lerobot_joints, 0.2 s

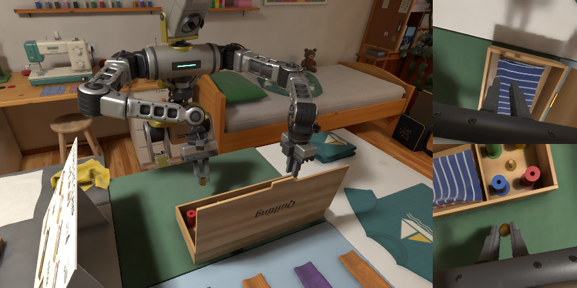R joints 89 28 -100 103 -114 75 -101, 485 -74 87, 35 1 -94, 1 -100 0, 18. L joints 87 26 -90 57 -91 87 -58, 582 200 112, 0 0 -100, 100 1 0, 17. Torso joints 393. Base. Camera 1121 -311 648, -77 34 -53, 39 92 3
{"right_j1.pos": 88.7, "right_j2.pos": 27.8, "right_j3.pos": -100.5, "right_j4.pos": 102.7, "right_j5.pos": -113.8, "right_j6.pos": 74.7, "right_j7.pos": -100.7, "right_grip.pos": 16, "left_j1.pos": 87.4, "left_j2.pos": 25.6, "left_j3.pos": -90.5, "left_j4.pos": 57.3, "left_j5.pos": -91.3, "left_j6.pos": 87.4, "left_j7.pos": -57.9, "left_grip.pos": 16, "t1.pos": 393.0, "forward.pos": 0.0, "left.pos": 0.0, "turn_left.pos": 0.0}

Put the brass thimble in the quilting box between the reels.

{"right_j1.pos": 88.5, "right_j2.pos": 26.4, "right_j3.pos": -99.5, "right_j4.pos": 91.4, "right_j5.pos": -110.9, "right_j6.pos": 71.7, "right_j7.pos": -110.5, "right_grip.pos": 10, "left_j1.pos": 87.4, "left_j2.pos": 25.7, "left_j3.pos": -90.5, "left_j4.pos": 57.3, "left_j5.pos": -91.3, "left_j6.pos": 87.4, "left_j7.pos": -57.9, "left_grip.pos": 16, "t1.pos": 393.0, "forward.pos": 0.0, "left.pos": 0.0, "turn_left.pos": 0.0}
